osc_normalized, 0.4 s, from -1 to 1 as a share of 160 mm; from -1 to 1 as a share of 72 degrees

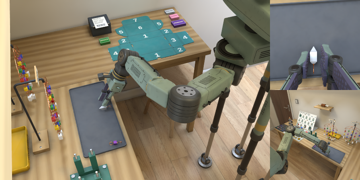R 717 -168 54, 50 -3 -87, -7 -100 0, 19. Base. Camera 813 715 983, -19 -68 -71, -95 30 -4

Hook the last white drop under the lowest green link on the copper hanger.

[0.002, 0.014, -0.101, -0.009, 0.002, 0.006, 0.68, 0.000, 0.000, 0.000]
